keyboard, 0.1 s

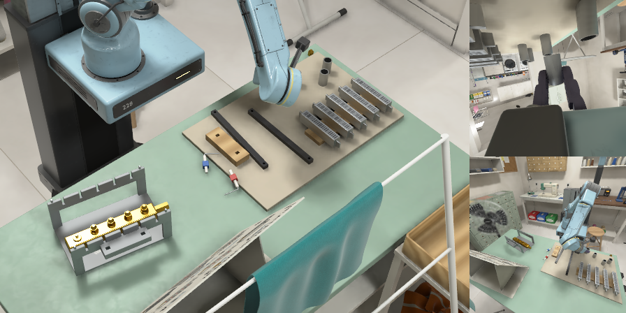R 172 1275 1362, 21 61 76, -97 1 26, 21. Camera 1369, 2 75 66, 100 -3 0

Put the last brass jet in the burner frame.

> a1 f11 s2 i1 e1 x21
